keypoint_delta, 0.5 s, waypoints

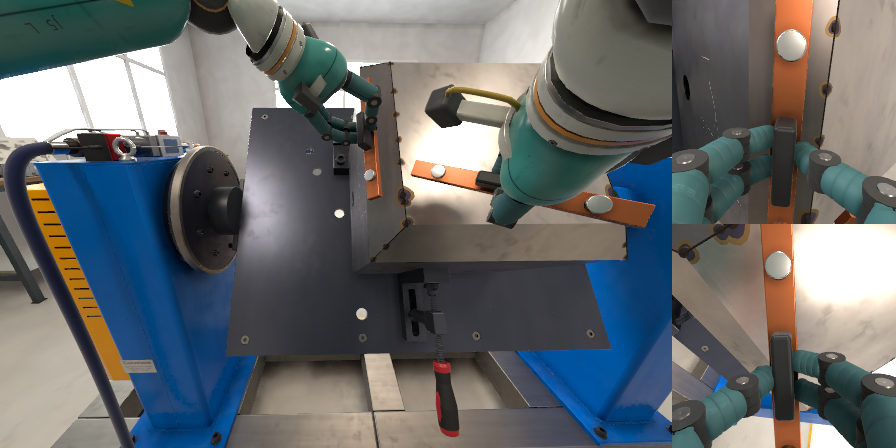R 185 39 240, 41 40 82, 35 -90 26, 8, tips 0 -13 145, 12 12 145, -12 12 146. L 42 -23 387, 65 45 62, 76 -39 -51, 8, tips 0 13 145, 12 -12 146, -12 -12 146. Base. Head 0 20. Camera 1062, 0 34 94, 100 0 0

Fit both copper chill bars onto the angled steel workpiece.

R500499500503494502497508498t500521490i500480490m500481491 L508504504494503504506497496t500477488i500519490m500519491 B500500499 E500499
